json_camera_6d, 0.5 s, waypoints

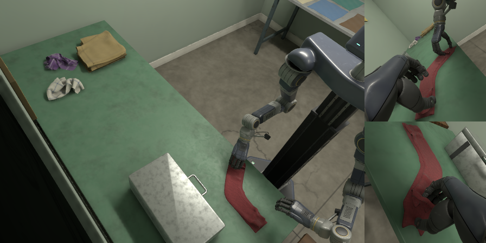R 299 217 1398, -11 62 78, -30 73 -62, 46, tips 15 16 124, 21 77 125, 4 77 125, -13 78 121, -28 80 110. L 457 388 1175, -39 25 88, 59 81 3, 45, tips 15 -17 124, 21 -77 125, 4 -77 125, -13 -77 121, -28 -79 109. Base. Camera 2041, 10 -59 -80
{"right": {"position": [0.299, 0.217, 1.398], "rotation": [0.948, 0.300, -0.101, -0.296, 0.727, -0.620], "gripper": 0.046, "thumb": [0.015, 0.016, 0.124], "index": [0.021, 0.077, 0.125], "middle": [0.004, 0.077, 0.125], "ring": [-0.013, 0.078, 0.121], "little": [-0.028, 0.080, 0.110]}, "left": {"position": [0.457, 0.388, 1.175], "rotation": [0.708, -0.531, 0.466, 0.588, 0.808, 0.029], "gripper": 0.045, "thumb": [0.015, -0.017, 0.124], "index": [0.021, -0.077, 0.125], "middle": [0.004, -0.077, 0.125], "ring": [-0.013, -0.077, 0.121], "little": [-0.028, -0.079, 0.109]}, "base": [0.000, 0.000, 0.000]}

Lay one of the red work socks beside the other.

{"right": {"position": [0.298, 0.219, 1.402], "rotation": [0.949, 0.300, -0.101, -0.296, 0.727, -0.619], "gripper": 0.045, "thumb": [0.016, 0.017, 0.125], "index": [0.021, 0.076, 0.125], "middle": [0.004, 0.077, 0.125], "ring": [-0.013, 0.075, 0.122], "little": [-0.028, 0.077, 0.110]}, "left": {"position": [0.457, 0.388, 1.175], "rotation": [0.708, -0.531, 0.466, 0.588, 0.809, 0.030], "gripper": 0.045, "thumb": [0.015, -0.016, 0.124], "index": [0.021, -0.077, 0.125], "middle": [0.004, -0.077, 0.125], "ring": [-0.013, -0.077, 0.121], "little": [-0.028, -0.080, 0.109]}, "base": [0.000, 0.000, 0.000]}
